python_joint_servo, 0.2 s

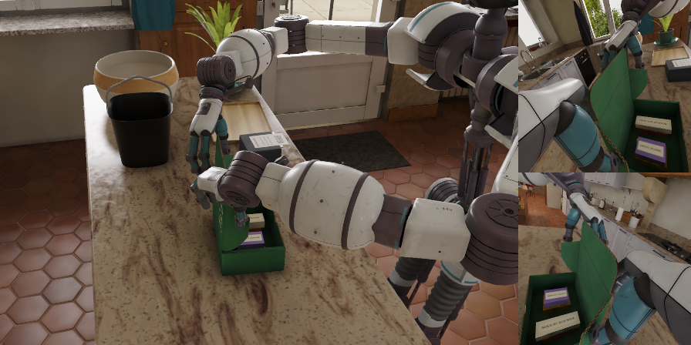R joints 82 53 -77 101 97 -48 2, 682 -113 190, -11 30 -95, 71 69 13, 76, tips 21 10 153, 30 106 155, 6 106 155. L joints 90 45 -86 89 116 -52 -23, 707 87 191, -17 -24 -95, -50 86 -13, 76, tips 21 -9 153, 30 -106 155, 6 -106 154. Torso joints 569. Base. Camera 947 1042 938, -27 -79 -55, -95 30 3
right.servo_j([1.433, 0.919, -1.339, 1.758, 1.696, -0.838, 0.034])
right.gripper.move(0.076)
right.move_thumb(0.021, 0.010, 0.153)
right.move_index(0.030, 0.106, 0.155)
right.move_middle(0.006, 0.106, 0.155)
left.servo_j([1.568, 0.793, -1.497, 1.553, 2.024, -0.910, -0.396])
left.gripper.move(0.076)
left.move_thumb(0.021, -0.009, 0.153)
left.move_index(0.030, -0.106, 0.155)
left.move_middle(0.006, -0.106, 0.154)
torso.move(0.569)
base.move(0.000, 0.000, 0.000)

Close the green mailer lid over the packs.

right.servo_j([1.407, 0.963, -1.349, 1.874, 1.557, -0.706, 0.206])
right.move_thumb(0.021, 0.009, 0.153)
right.move_index(0.030, 0.107, 0.155)
left.servo_j([1.540, 0.858, -1.496, 1.680, 1.987, -0.758, -0.310])
left.gripper.move(0.077)
left.move_thumb(0.021, -0.010, 0.153)
left.move_index(0.030, -0.107, 0.155)
torso.move(0.568)
